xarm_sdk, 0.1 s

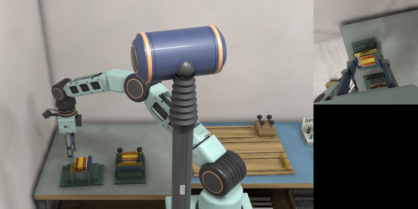R 424 507 123, 0 1 -100, 100 2 0, 60. Base. Camera -963 244 1170, 85 -4 -52, -6 -100 -1
arm.set_servo_cartesian([424.3, 507.2, 122.6, 180.0, -0.5, 91.1])
arm.set_gripper_position(369)
base.move(0.0, 0.0, 0.0)

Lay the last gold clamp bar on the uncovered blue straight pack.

arm.set_servo_cartesian([425.2, 443.9, 129.6, 180.3, -0.4, 91.1])
base.move(0.0, -0.1, 0.0)
